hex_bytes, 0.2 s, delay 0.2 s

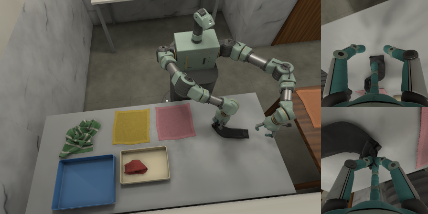R 319 1158 514, -8 99 10, -65 -12 75, 1, tips 0 -11 146, 5 4 147, -5 5 146. L 594 1146 437, -5 100 1, 34 3 -94, 50, tips 0 33 146, 29 -16 146, -29 -16 147. Base. Camera 2029, -5 88 48, 100 5 0

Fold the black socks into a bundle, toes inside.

80277F8337BC7F27FFC5B800800800800800800800800800800800800800800800A61800800800800800800800800800800800800
